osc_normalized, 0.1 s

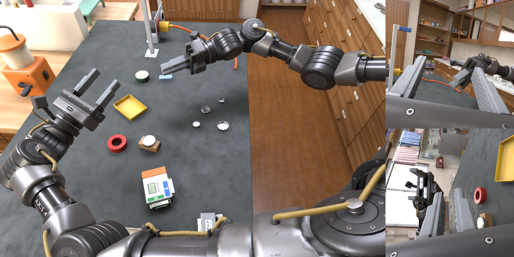R 671 168 158, 21 97 -13, 36 -20 -91, 14. L 647 350 222, 32 -90 30, -94 -35 -5, 63. Camera 115 437 616, 54 -34 -77, -57 -82 -3

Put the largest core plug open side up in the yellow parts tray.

[-0.048, 0.044, -0.010, -0.081, -0.071, 0.027, 0.68, -0.001, 0.008, 0.001, 0.000, 0.000, 0.000, -0.15]
